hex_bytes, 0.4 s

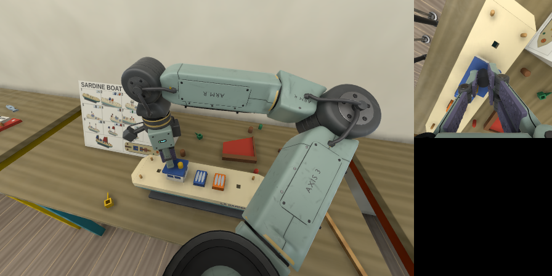R -116 364 280, 0 100 -1, -31 1 95, 15. Base. Head 12 44. Camera 1333, 0 70 72, 100 0 0

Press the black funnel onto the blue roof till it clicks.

80E7F87F37F5801802C4E800800800800800
